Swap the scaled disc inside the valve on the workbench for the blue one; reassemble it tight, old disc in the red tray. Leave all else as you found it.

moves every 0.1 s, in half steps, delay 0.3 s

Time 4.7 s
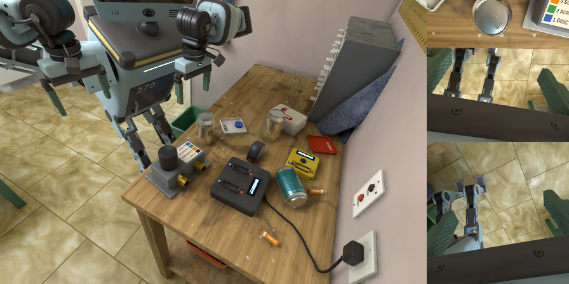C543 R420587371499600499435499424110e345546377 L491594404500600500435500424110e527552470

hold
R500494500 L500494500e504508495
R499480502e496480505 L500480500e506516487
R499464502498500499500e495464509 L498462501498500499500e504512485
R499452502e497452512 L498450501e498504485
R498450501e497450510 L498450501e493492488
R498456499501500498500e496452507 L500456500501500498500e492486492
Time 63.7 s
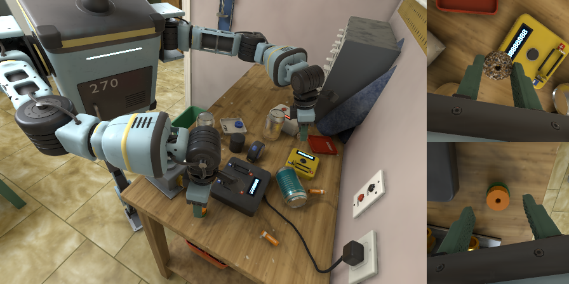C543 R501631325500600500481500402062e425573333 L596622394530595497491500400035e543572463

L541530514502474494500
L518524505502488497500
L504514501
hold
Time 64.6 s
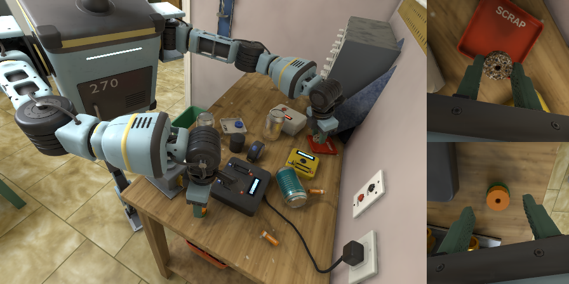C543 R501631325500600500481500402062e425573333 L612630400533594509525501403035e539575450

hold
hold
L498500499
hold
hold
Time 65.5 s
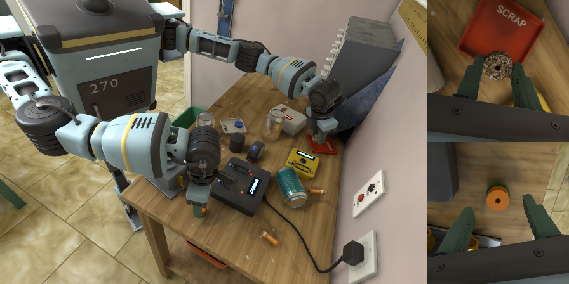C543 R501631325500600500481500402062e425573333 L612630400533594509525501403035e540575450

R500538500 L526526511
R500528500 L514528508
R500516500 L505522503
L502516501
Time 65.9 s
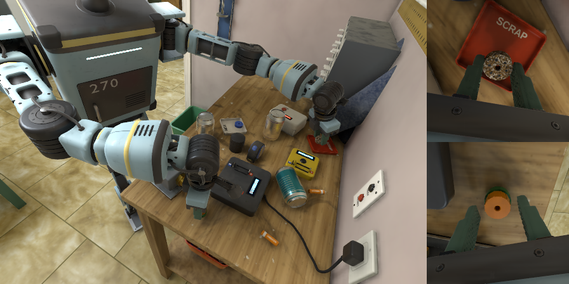C543 R501638325500600500481500402049e425576334 L616633402533594509525500403035e538576445

R500502500 L500510500
hold
hold
R500500500500500500483 L500504500499500502511
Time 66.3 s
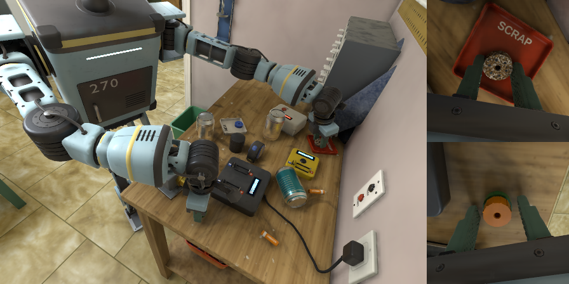C543 R501641325500600500481500402049e425578334 L618638403533594509525501403035e535578440

hold
L500502500
hold
hold
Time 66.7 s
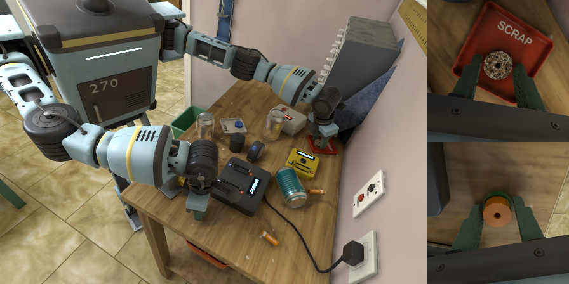C543 R501641325500600500481500402035e425578334 L618638403533594509525500403046e535578440

hold
R500492500 L500488500
R498482499 L498472499
R490464498 L490446498
R476452495e473470469 L481426496
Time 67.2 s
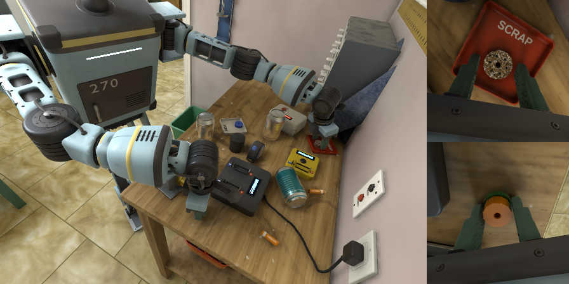C543 R501641325500600500481500402035e425578334 L618638403533594509525500403046e535578440

R453446491 L482410497e516454536
R432448486 L484402498
R422448482500500500500 L479398502
R418456484 L467408509499500504514
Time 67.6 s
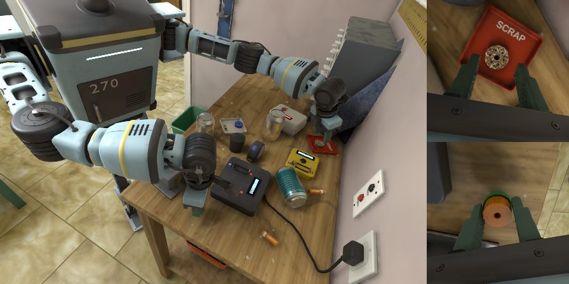C543 R498634324500600500481500402035e421574330 L616627402533594508525500403046e539574448

R418458484 L447424519499502509500
R417458483 L426442526498504510500
R415458482 L410466530496506512500e513490582
R417456483 L402484531498506513500
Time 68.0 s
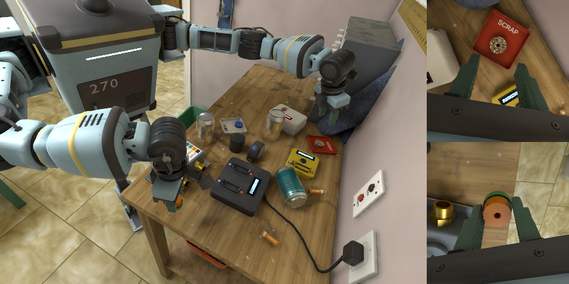C543 R480622320501600500481500402035e401568316 L609604403531595508524500403054e542563458

R417456483e423476480 L398500533500506514500
R417460483 L398514533498506516500
R417460483 L399520532497504515500
R421460484 L399526532497504515500
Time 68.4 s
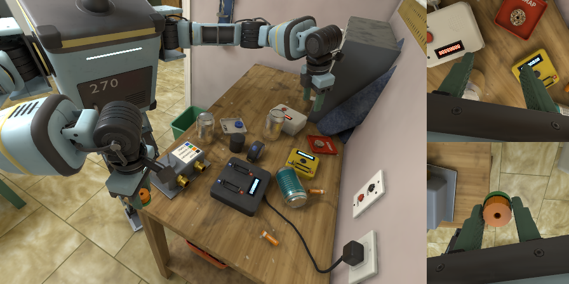C543 R464613317501600500481500402035e387565312 L592597409525597505521500402060e543562472

R432464486 L400532530498506516500e492510556
R444472490 L403538530498506516500
R461480492 L407546528497504515500
R477488494 L413556527498504513500
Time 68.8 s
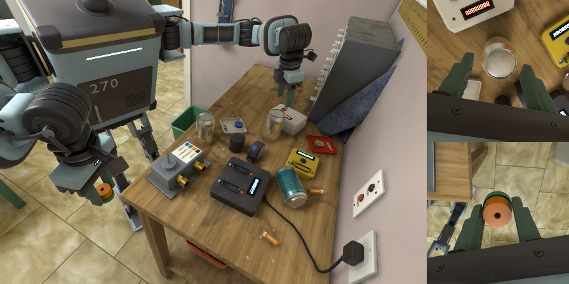C543 R446604313501600500481500402035e370562309 L570600416516599502517500401060e543566487

L422570524499504512500
R498498499 L435580520499504512500
R500500500 L452582515499502509500
L470578511
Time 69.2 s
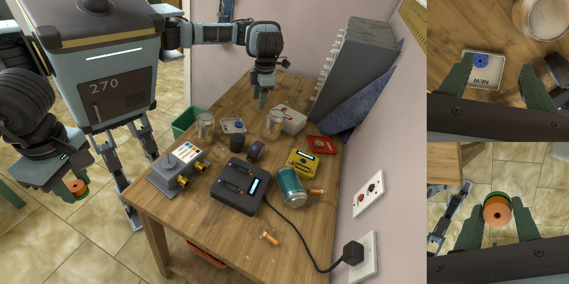C543 R436599312500600500481500402035e361561309 L549610423506600501513500401060e541568497

L485558504500500503500
L494536501
L498516499
hold
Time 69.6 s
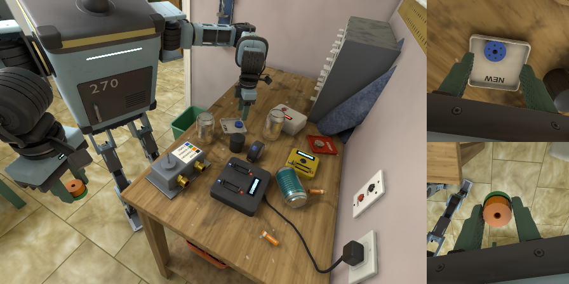C543 R436599312500600500481500402035e361561309 L538627426501600500511500401060e539573503

L500500500
hold
L500502500500500500487
L502514501
L503526502
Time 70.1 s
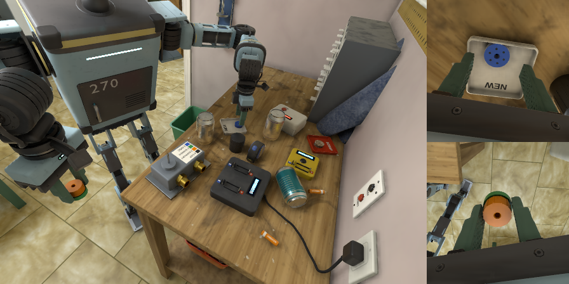C543 R436599312500600500481500402035e361561309 L538632426500600500511500401060e539575503

L503530502
L500530503
L499520502e500498500
L500508500
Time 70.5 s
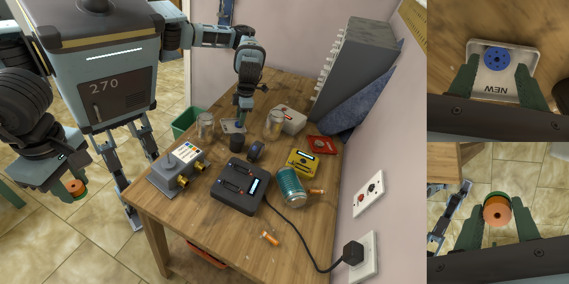C543 R436599312500600500481500402035e361561309 L538635426500600500511500401047e539575503

hold
hold
L500500500499500502460
L500500500499500502460
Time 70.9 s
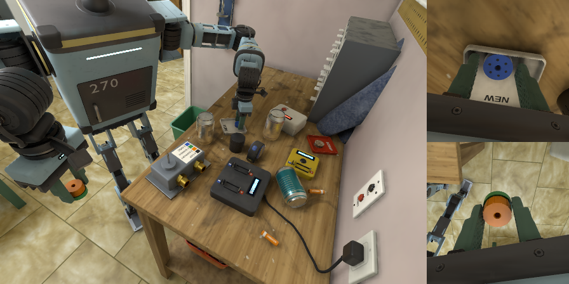C543 R436599312500600500481500402035e361560309 L538639427500600500511500401047e539576503

L500500500500500500460
L500500500501500498466
hold
hold
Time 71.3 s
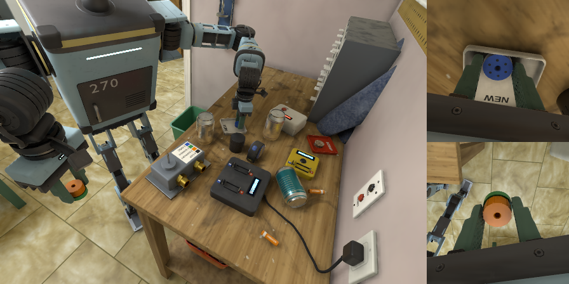C543 R436599312500600500481500402035e361561309 L538639427500600500511500401035e539576503

L500488500
L500472500
L498444496
L493422493
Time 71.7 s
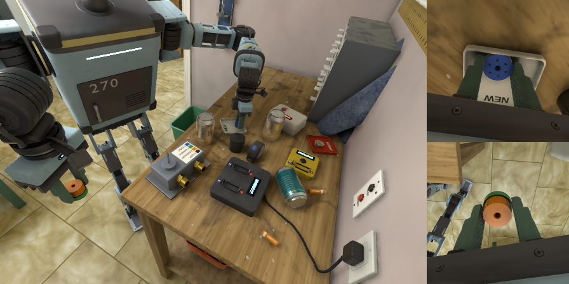C543 R436599312500600500481500402035e361560309 L538639427500600500511500401034e539576503

L485408482
L475406470
L461416455e518476444
L451428441e519476425
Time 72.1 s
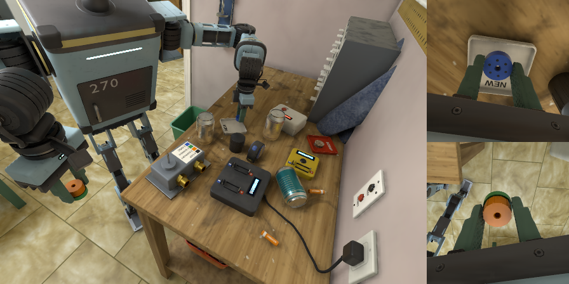C543 R436599312500600500481500402035e361560309 L537628426500600500511500401034e539573502

L442444432e515478413
L437458426
L435472422
L432484420
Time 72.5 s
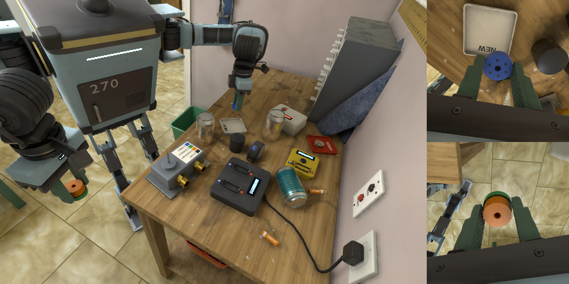C543 R436600312500600500481500402035e361561309 L529609416500600500511500401034e542568491

L430490419
L430496419
L432500420e477488401
L432502420e470488403
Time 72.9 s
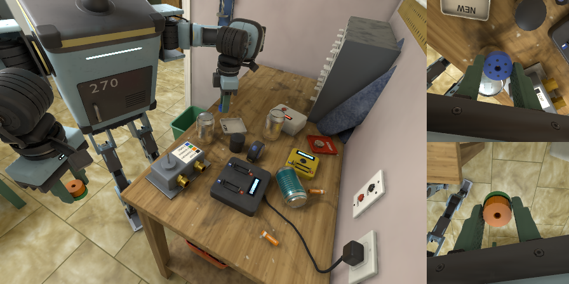C543 R436599312500600500481500402035e361560309 L515602399500600501511501401034e543565468

L430502419e462492405
L430502419
L430504419
L432508420
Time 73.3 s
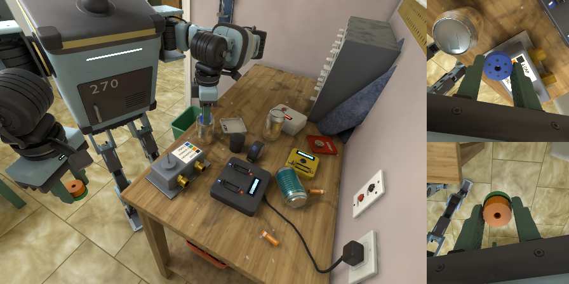C543 R436599312500600500481500402035e361561309 L498602379500600501511501401034e536563440

L437510426
L447518436
L466522459
L484522481
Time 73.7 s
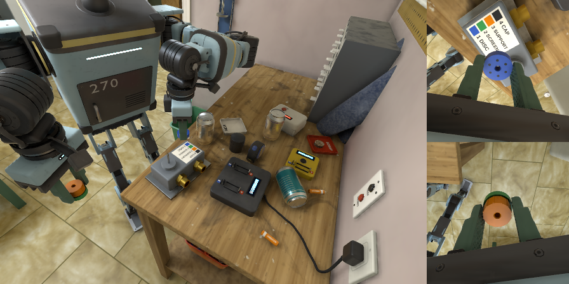C543 R436599311500600500481500402035e361561309 L483603361500600501511501401034e524562421

L495514494
hold
hold
L502508501
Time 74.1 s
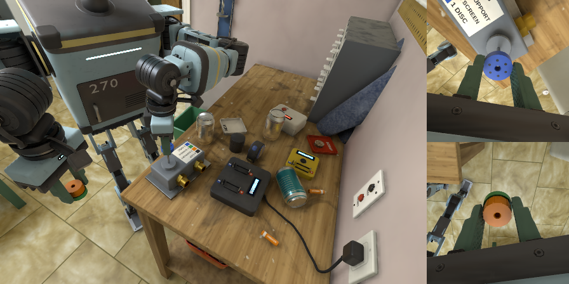C543 R436599311500600500481500402035e361561309 L476607354500600500511500401034e519564416

L503516502
L502520501e505504503
L500522500
L500526500
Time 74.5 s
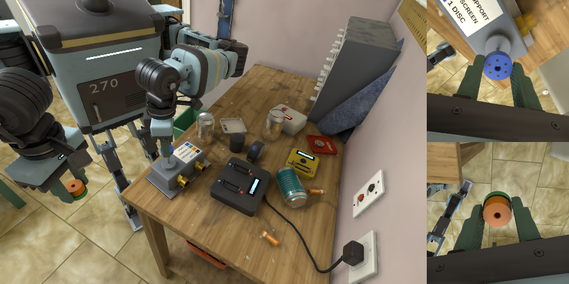C543 R436599312500600500481500402035e361560309 L476609354500600500511500401034e519565416

L500536500
L502544501
L502546501
L500544500
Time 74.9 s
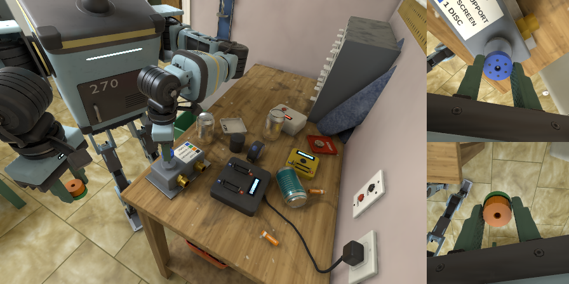C543 R436599312500600500481500402035e361561309 L476613354500600500511500401034e520566416

L502538501
L502530501
L502534501
hold
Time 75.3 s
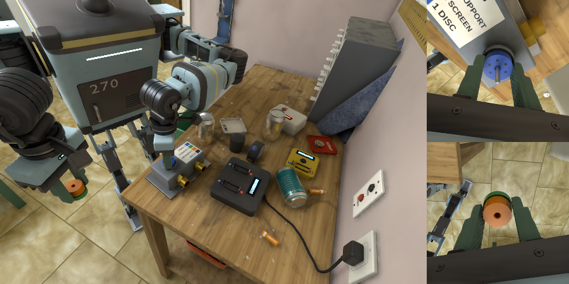C543 R436599312500600500481500402035e361561309 L476621354500600500511500401034e520571416

L502536501
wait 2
L502520501
L502506501
L502502501
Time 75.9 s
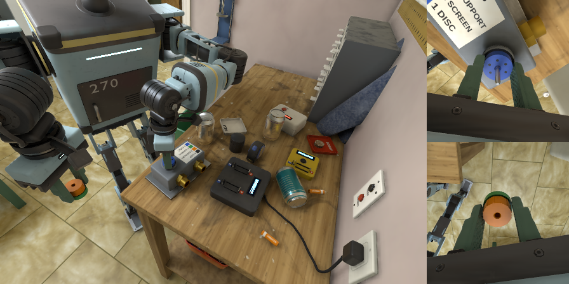C543 R436600312500600500481500402035e361561309 L476621354500600500511500401034e520571416

L502502501500500500516
hold
hold
hold
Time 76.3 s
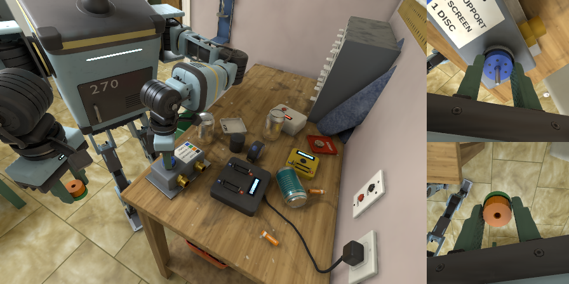C543 R436599311500600500481500402035e361561309 L476621354500600500511500401036e520572417

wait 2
L500500500
R505502506 L500490500
R512504514e512494501 L500476500
R525506527e524492500 L500458500
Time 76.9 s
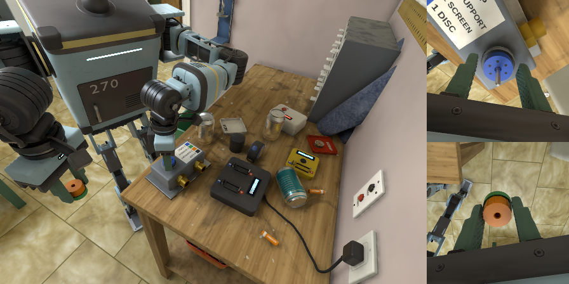C543 R436599312500600500481500402035e361561309 L476621354500600500511500401050e520572417

R538508539 L502448501500502500538e498466499
R549514552 L511454508502508501500
R558512560 L526464516500514500500
R562518568 L547488533500526500500
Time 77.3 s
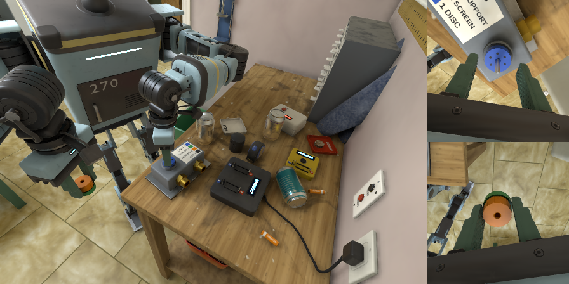C543 R440600316500600500480500402035e364560309 L476614354500600500511500401051e520569417

R565514568 L568502546500536500500
R565512568 L578514553502542501500
R562514568 L580522556502544501500
R560516567e574498523 L580526556500544500500e546512577
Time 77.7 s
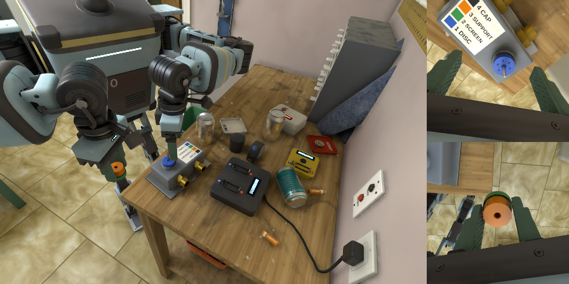C543 R453603329500600500481500402035e377560310 L484608359500600500496500400088e524565421

R560514564e572496526 L581526555500546500500
R551510556 L581524555500546500500
R542508544 L581524555500546500500
R528508530 L581524555501546498500
